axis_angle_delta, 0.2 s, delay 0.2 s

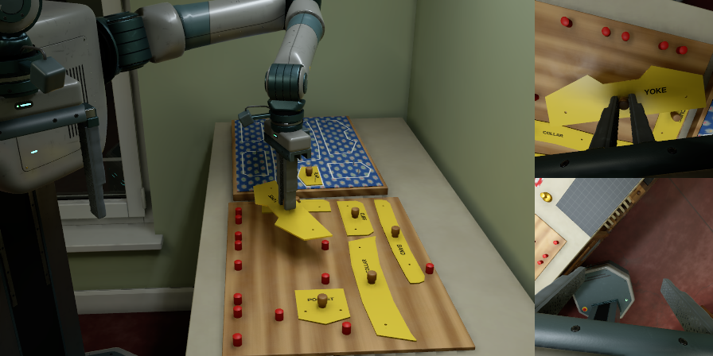R 432 -303 330, 0 0 -100, -38 -93 0, 128. L 431 302 87, 1 0 -100, -80 59 -1, 17. Base. Camera 981 -707 677, -46 78 -42, 86 50 -2

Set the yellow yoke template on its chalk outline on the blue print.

right position: 0.0 0.0 0.0
left position: -3.1 11.4 0.4; rotation: 0.01 0.01 1.00 34.0; gripper: 0.0
